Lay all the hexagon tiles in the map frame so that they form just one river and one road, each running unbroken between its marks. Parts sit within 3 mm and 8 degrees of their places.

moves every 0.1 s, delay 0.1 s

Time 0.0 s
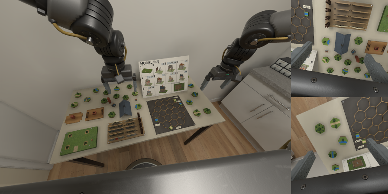C551 R595601345500600500401500489110e626506297 L474588327500600500401500489110e430484293 E494551

hold
B501500496
B502500485
L500500500 B503500470
R502501499 L502500500 B505500455
B507500444
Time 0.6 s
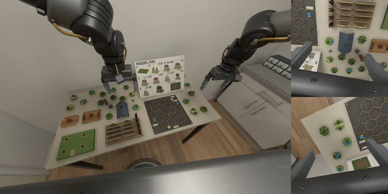C551 R596600345500600500401500489110e626506299 L474588327500600500401500489110e429484291 E494551

R503500499 L503500500 B508500434
B509499427
B510499424
B509499426
R500500499 B508499429
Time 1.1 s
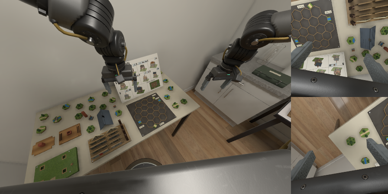C551 R596601344500600500401500490110e624506299 L474588327500600500401500489110e428484290 E494551

B508499436
B507500445
R498499500 B505500457
R498499501 L498500500 B504500470
B502500486
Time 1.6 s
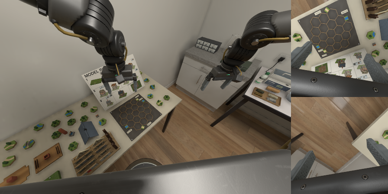C551 R596601344500600500401500489110e626506297 L474588327500600500401500489110e429484292 E494551

R497499501 L497500499
hold
hold
hold
hold
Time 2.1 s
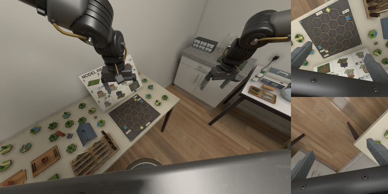C551 R595600345500600500401500489110e627506297 L474588327500600500401500489110e430484293 E494551

hold
E513499
E536498
E557497
E561497
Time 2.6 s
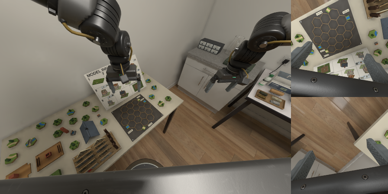C551 R604601337500600500400500497110e631506287 L481588329500600500400500497110e435484298 E498551

E544498
hold
hold
hold
hold
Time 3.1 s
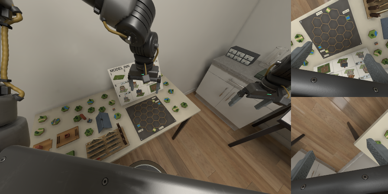C550 R622601316500600500401500516110e640506262 L500588331500600500401500515110e448484309 E509550

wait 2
L492500499500496500460
L483500499500491500460
L472502498500485500460
L464504497500481500460
L456507495500479500460e457508508
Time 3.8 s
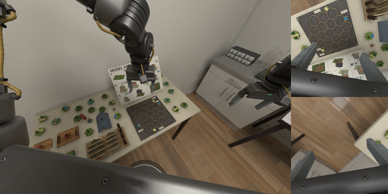C550 R622601316500600500401500516110e639506262 L495588330500600500400500505083e443484309 E509550

L450511495500478500460e447516513
L446516494500478500500e441524515
L443521493500479500500e439529513
L443525492500479500500e439536511
L444529492500479501500e442538508
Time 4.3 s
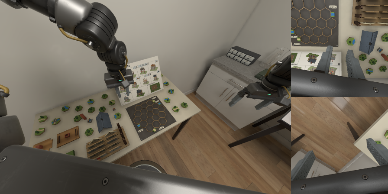C550 R622601316500600500401500516110e640506262 L472595328501600500405501470030e418492314 E509550

L446532493500479501500e446541505
L447535493500479501500e448543502
L450538493500479500500e448546498
L451540493500479500500e451549494
L452542492500478500500
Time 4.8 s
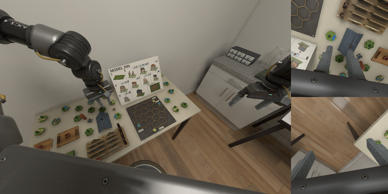C550 R622601316500600500401500516110e640506262 L446610325500600500421501439030e392512316 E509550

L454543491500478501500
L457545489500479501500e462544483
L458544487500479501500e462546478
L457537484500479500500
L457528481500479500500
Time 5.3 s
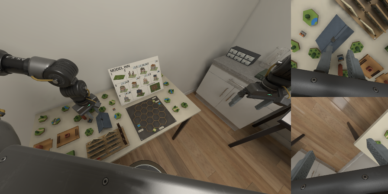C550 R622601316500600500401500516110e640506262 L424631320500600500447500415030e371535309 E509550

L460521477501479500500e464527457
L466519476500479500500e470526459
L478521483500484500500e483522474
Re501501499 L489524492500490501500e493518490
L497523498e500513501
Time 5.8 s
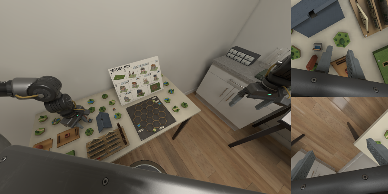C550 R622601316500600500401500516110e640506262 L407643311501600500479500402030e356548291 E509550

L500517500e501511503
L501509500
L500503499
hold
L500500500
